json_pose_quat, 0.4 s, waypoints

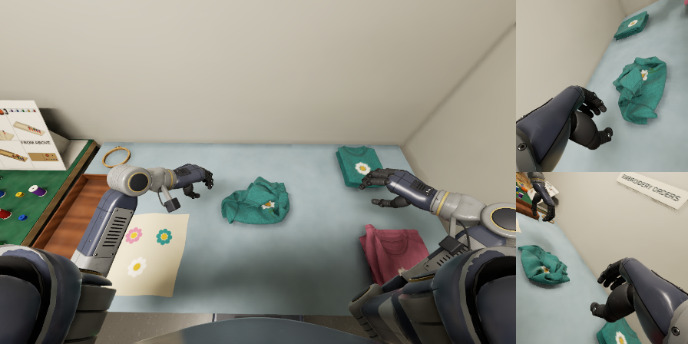R 364 -320 256, 33 31 -89, 68 58 45, 39, tips 14 20 125, 21 74 126, 4 74 126, -13 75 122, -28 78 109. L 418 187 176, 5 -7 -100, -73 68 -8, 33, tips 15 -25 124, 21 -72 125, 4 -74 125, -13 -76 122, -28 -77 110. Base. Head 0 55. Camera 104 0 735, 57 0 -82, 0 -100 0
{"right": {"position": [0.364, -0.320, 0.256], "rotation": [0.089, 0.406, 0.884, 0.216], "gripper": 0.039, "thumb": [0.014, 0.020, 0.125], "index": [0.021, 0.074, 0.126], "middle": [0.004, 0.074, 0.126], "ring": [-0.013, 0.075, 0.122], "little": [-0.028, 0.078, 0.109]}, "left": {"position": [0.418, 0.187, 0.176], "rotation": [0.009, -0.400, 0.916, -0.040], "gripper": 0.033, "thumb": [0.015, -0.025, 0.124], "index": [0.021, -0.072, 0.125], "middle": [0.004, -0.074, 0.125], "ring": [-0.013, -0.076, 0.122], "little": [-0.028, -0.077, 0.110]}, "base": [0.000, 0.000, 0.000], "head": [0.001, 0.960]}

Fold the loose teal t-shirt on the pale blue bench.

{"right": {"position": [0.441, -0.258, 0.228], "rotation": [0.019, 0.389, 0.911, 0.138], "thumb": [0.015, 0.019, 0.125], "little": [-0.028, 0.077, 0.109]}, "left": {"position": [0.437, 0.169, 0.156], "rotation": [-0.008, -0.594, 0.803, -0.040], "gripper": 0.040, "thumb": [0.015, -0.019, 0.124], "index": [0.021, -0.073, 0.125], "middle": [0.004, -0.075, 0.125], "ring": [-0.013, -0.075, 0.122]}}
